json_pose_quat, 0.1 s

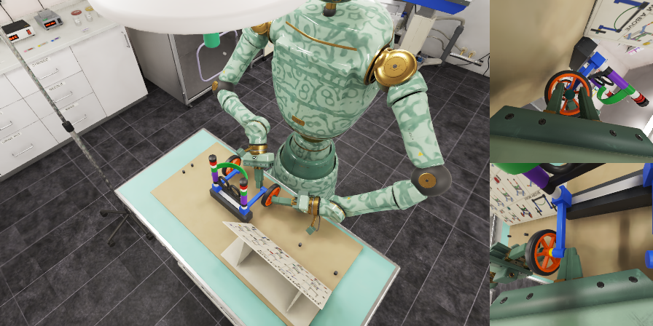R 420 37 69, 46 47 -75, 25 -88 -40, 0. L 427 125 64, 42 -88 -22, 47 0 88, 28. Base. Camera 878 423 958, -44 -44 -78, -69 73 -2
{"right": {"position": [0.420, 0.037, 0.069], "rotation": [0.234, -0.932, -0.069, -0.267], "gripper": 0.000}, "left": {"position": [0.427, 0.125, 0.064], "rotation": [0.623, 0.708, 0.332, 0.003], "gripper": 0.028}, "base": [0.000, 0.000, 0.000]}

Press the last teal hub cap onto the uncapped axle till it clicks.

{"right": {"position": [0.418, 0.015, 0.083], "rotation": [0.225, -0.932, -0.073, -0.273]}, "left": {"position": [0.424, 0.147, 0.069], "rotation": [0.611, 0.721, 0.325, 0.021]}}
